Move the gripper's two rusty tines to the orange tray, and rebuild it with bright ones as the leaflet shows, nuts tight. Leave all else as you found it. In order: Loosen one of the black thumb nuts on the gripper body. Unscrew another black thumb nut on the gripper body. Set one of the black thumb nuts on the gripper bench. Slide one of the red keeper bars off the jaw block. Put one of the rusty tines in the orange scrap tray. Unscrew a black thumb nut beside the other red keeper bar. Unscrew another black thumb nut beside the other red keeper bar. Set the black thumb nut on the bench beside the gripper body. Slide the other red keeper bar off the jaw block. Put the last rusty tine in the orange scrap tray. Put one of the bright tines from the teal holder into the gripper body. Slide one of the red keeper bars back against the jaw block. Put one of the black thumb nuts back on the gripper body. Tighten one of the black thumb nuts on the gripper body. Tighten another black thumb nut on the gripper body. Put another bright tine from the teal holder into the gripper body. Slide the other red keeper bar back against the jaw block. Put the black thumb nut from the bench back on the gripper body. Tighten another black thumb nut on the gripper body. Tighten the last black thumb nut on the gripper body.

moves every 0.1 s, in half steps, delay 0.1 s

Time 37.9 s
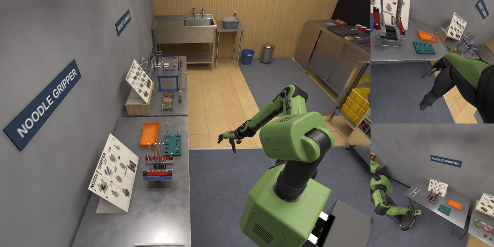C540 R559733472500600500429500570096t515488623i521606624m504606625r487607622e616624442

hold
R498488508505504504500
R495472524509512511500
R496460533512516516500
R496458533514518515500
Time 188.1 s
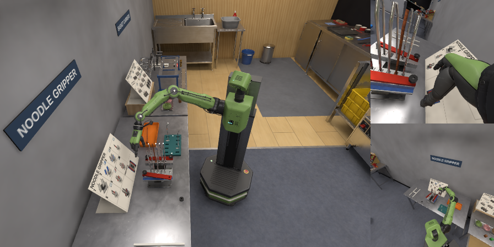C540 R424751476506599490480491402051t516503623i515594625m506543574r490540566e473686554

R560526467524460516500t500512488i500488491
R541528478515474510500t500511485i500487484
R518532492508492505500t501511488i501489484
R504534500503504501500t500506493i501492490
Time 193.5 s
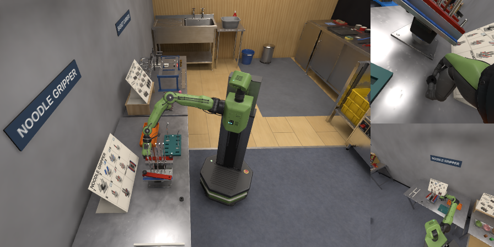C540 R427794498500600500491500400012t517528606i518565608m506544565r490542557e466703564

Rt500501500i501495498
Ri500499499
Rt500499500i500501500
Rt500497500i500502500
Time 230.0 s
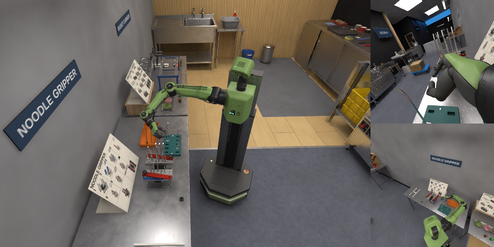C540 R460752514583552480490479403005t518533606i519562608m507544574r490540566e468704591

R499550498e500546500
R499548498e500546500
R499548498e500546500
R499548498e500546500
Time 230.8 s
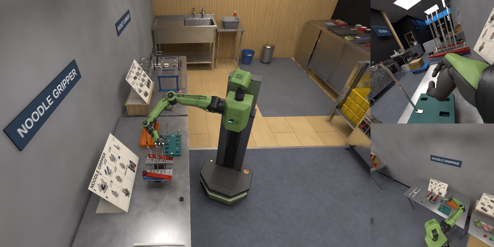C540 R460771514583551480490479403005t518533606i519562608m507544574r490540566e468723591

R500524500e500526500
R501516502e500514500
hold
hold
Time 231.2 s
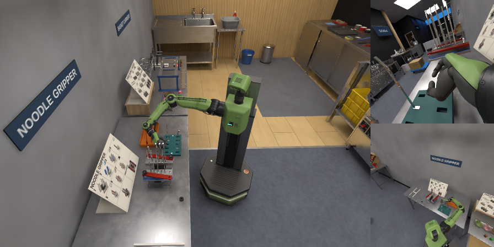C540 R460774514584551481491479403005t518533606i519562608m507544574r490540566e468727591

R502502499
hold
hold
R520496509510488494500t500501500i500498500
R540490520520478486500t500503499i500497499
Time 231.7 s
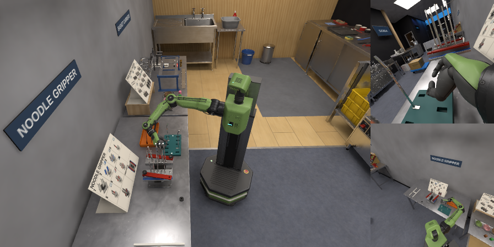C540 R461774514585550484493481402005t518533606i519561608m507544574r490540566e467726590

R549486524525472483500t500501500i499500500
R547488524525474483500t500505498i500496498m500500499r500500499
R535492519521480485500t500499501i500500501m500500501r500500501
R524494513514488489500t500499501
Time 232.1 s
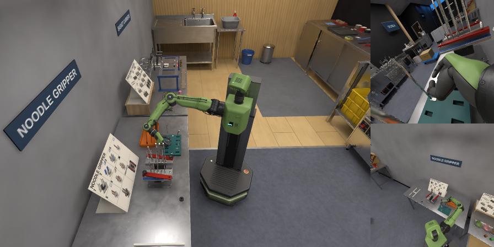C540 R471771520591540508509498400001t518535605i518559607m507543574r490540566e466720586

Ri500502501r500500501
R505500504502496499500
R501500502
R500500500500500500500
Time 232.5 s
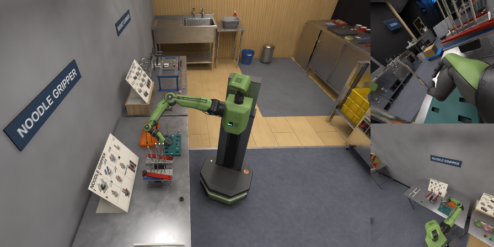C540 R472771521592538511512500401003t518534606i518560608m507544575r490540566e466719585

hold
hold
R517502501502500492500
R533506504501500483500
R538508505502500480500
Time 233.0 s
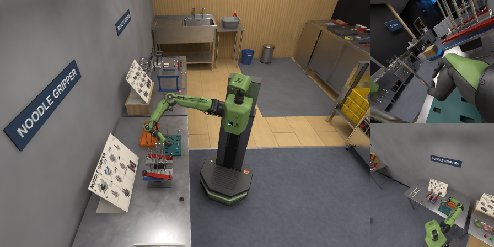C540 R476772521594531511511500401003t518534606i518560608m507544575r490540566e466722586

R534506506501500483500
R530506503502500485500
R527506503502500487500
R517504501
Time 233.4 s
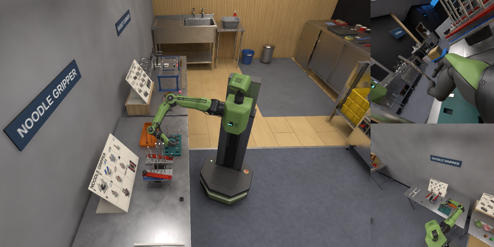C540 R481772522597522511511500401003t518534606i518560608m507544575r490540566e467726590

hold
hold
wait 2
R498500501
hold
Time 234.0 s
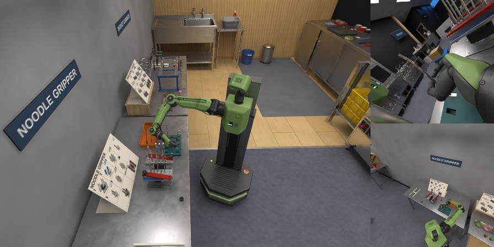C540 R482773522597522511511500401003t518534606i518560608m507544575r490540566e467726590

R499500503
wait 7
Rt500505500i500495500
hold
Ri501495500
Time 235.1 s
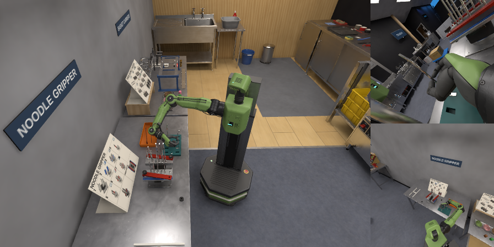C540 R482773523597521511512500401000t518536606i518558608m507544575r490540566e467726590

Ri501495500
Rt500498499i500498499m500500499r500500499
Rt500501497i500497497m500500497r500500497
hold
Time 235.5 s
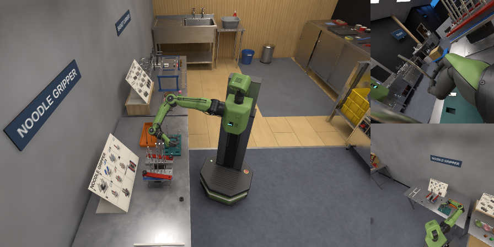C540 R482773523597521511512500401000t518537606i519555608m507544574r490540566e467726590

Rt501505498i501496498m500500497r500500497
Rm500500497r500500497
Rm500500497r500500497
Rm500500497r500500497
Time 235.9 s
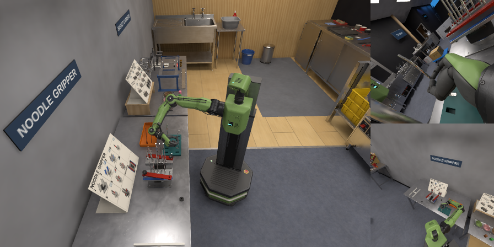C540 R482773523597521511512500401000t518538605i519554607m507544569r490540561e467726590

R500494500m500500497r500500497
R500480500m500500497e500484500
R500464500500500500500m500500497r500501498e500468500
R503458501e500460500
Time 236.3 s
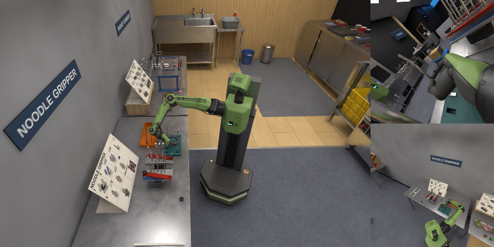C540 R482769522597521511512500401000t518538605i519554608m507544566r490541558e467723590

R503460501m500501498e500462500
R501474502r499501499e500478500
hold
R500500500
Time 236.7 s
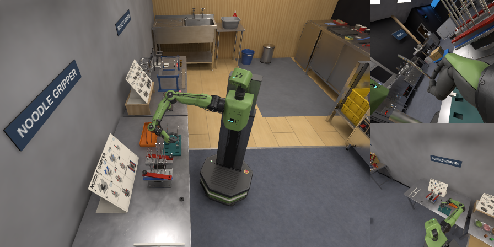C540 R482763523597521511512500401000t518538605i519554608m507545564r490542557e467717590

hold
hold
hold
R493494497501504497500
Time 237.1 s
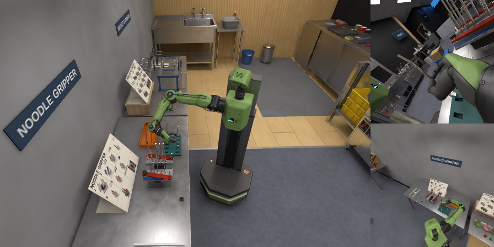C540 R482764523597521511512500401000t518538605i519554608m507545564r489542557e467718590

R486488492501508495500
R473482486501514495500
R464478479500518496500
R457474474499520498500
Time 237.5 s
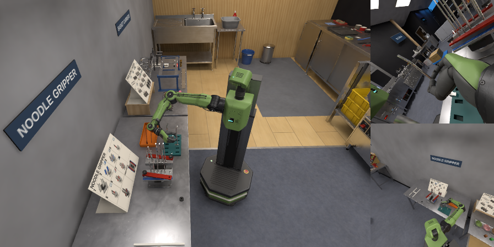C540 R478761520598518505505500400000t518538605i519554608m507545564r489542557e468720592

R457472474500520500500
R461474477500518500500
R468478482498514501500
R478484487497510502500
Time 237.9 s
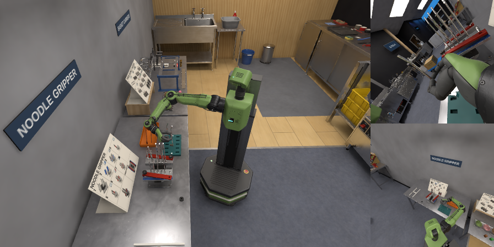C540 R469755515598518491491500400000t518538605i519554608m507545564r489542557e468721592

R485490490498506504500
R492494495
R498496497498502501500
hold
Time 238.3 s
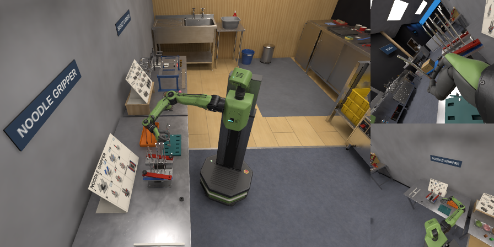C540 R467754513597520488488498401000t518538605i519554608m507545564r489542557e468721592

hold
R501500502
R501496502
R501486502
